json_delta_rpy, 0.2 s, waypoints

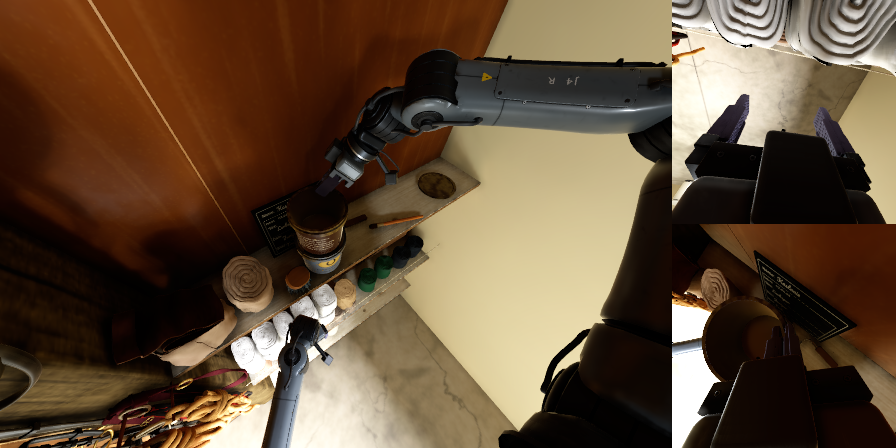R 553 -230 1505, 35 45 -82, 74 -67 -5, 6. L 388 -51 982, 0 0 -100, 0 -100 0, 94. Camera 221 -42 1868, 50 -34 -80, -56 -83 0

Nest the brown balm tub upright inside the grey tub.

{"right": {"position": {"x": -0.2, "y": -0.3, "z": -15.3}, "rotation": {"roll": 0.0, "pitch": 0.7, "yaw": 0.0}, "grip": 0.00}, "left": {"position": {"x": 0.3, "y": 0.0, "z": 0.1}}}
